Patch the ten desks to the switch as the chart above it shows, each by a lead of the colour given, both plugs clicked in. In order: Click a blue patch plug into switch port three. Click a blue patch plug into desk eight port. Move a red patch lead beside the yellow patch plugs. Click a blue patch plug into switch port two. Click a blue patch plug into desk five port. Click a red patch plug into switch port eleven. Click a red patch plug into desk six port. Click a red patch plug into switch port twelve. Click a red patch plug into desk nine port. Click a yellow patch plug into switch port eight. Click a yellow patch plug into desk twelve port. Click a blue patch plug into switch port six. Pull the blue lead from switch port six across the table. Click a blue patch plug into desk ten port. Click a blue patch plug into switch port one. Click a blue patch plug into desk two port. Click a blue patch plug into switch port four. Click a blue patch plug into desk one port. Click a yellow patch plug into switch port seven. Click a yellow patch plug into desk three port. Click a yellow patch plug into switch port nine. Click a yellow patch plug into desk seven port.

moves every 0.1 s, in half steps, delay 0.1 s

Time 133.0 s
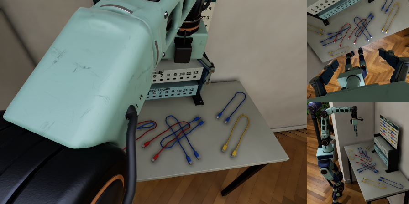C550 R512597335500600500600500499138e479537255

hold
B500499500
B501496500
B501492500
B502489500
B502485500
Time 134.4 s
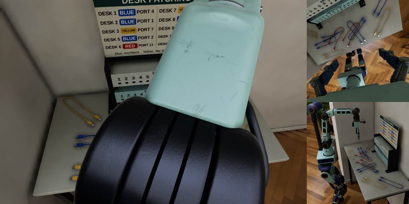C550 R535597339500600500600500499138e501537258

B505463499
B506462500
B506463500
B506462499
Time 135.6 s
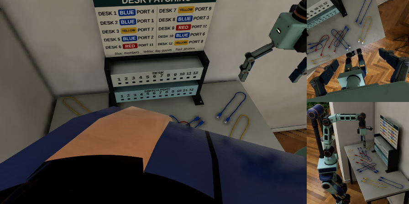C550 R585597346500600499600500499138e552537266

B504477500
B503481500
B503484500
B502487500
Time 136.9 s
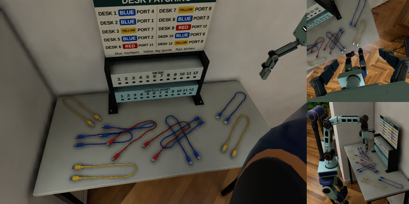C550 R598597348500600499600500499138e564537268

R475558522506514500460
R468578531510520499460
R464590534512524498460
R462594533514526498460
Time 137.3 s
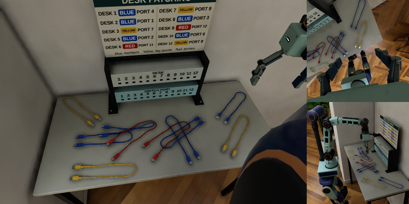C550 R593608352500600504599500489113e563537267

R462596535516528497460
R462598535515528495460
R461598535513526496460
R461596535513526496471
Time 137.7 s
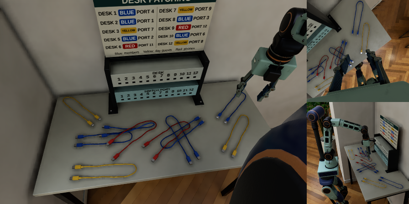C550 R584632360506599514594499466048e562537269

R461596537513526496500
R461596535513526494500
R461596535513526494500
R459596536513526494500
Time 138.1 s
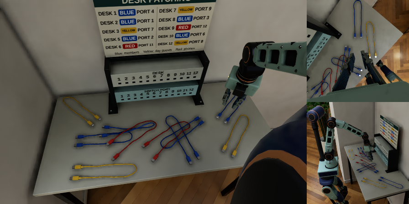C550 R576653368513597521586499448027e561539280

R461596535512526492500
R461598535512526492500
R462594535512526492500
R467590529510524493500
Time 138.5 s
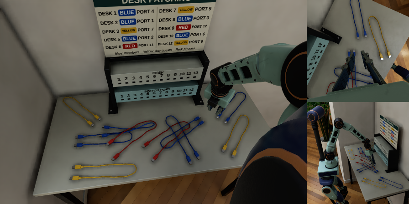C550 R568672374522594524575499434027e554545294

R474584525508520493500
R484566515506512494500
R492548509503506497500
R497526503
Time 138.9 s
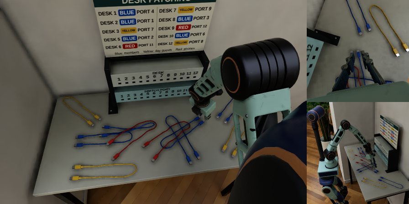C550 R562691379531592525564500423027e538557309

hold
hold
hold
R501522498500502500500
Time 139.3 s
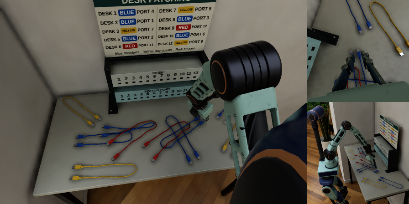C550 R562693380531591526564500423027e537558310

R501544496500504500500
R499548496500504500500
R497542497
R499532498
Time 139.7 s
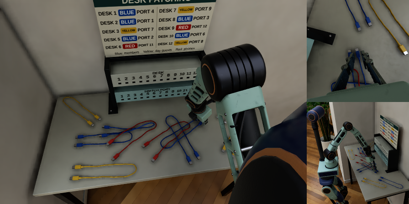C550 R562701379532591525562500421027e533563314

R500522500
R500510500
hold
R500508500500502500490
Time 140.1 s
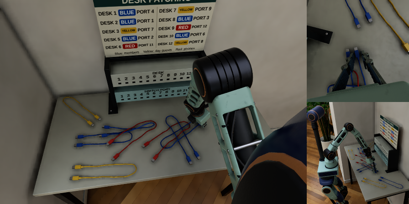C550 R562705379532591525562500421026e531566316

R500508500500502500490
R498508501500500500490
R498506501501498502491
R498506501501498502492
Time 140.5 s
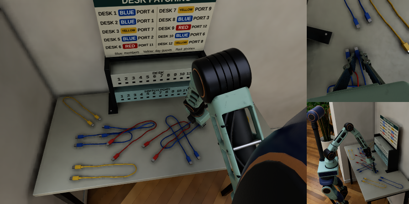C550 R562705378533591525561500421017e530566316

R498506501500500500492
hold
R497506503500500500486
hold
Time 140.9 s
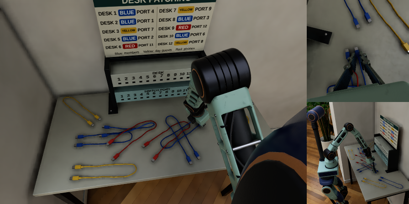C550 R562705378533591525561500421013e530566316

hold
hold
hold
R496480501501498502500
R492450500501494502500
